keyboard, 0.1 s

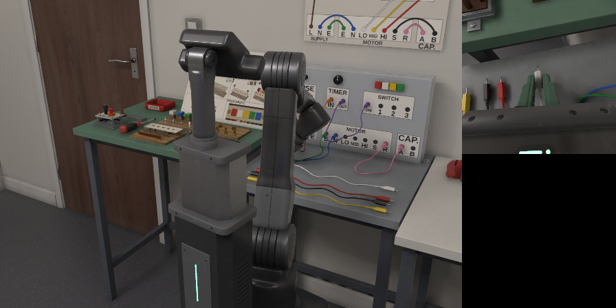R 135 626 1520, -56 70 44, 62 0 79, 12. Base. Camera 671, -1 38 92, 100 2 0

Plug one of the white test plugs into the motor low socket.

> d10 r11 w2 e4 x12
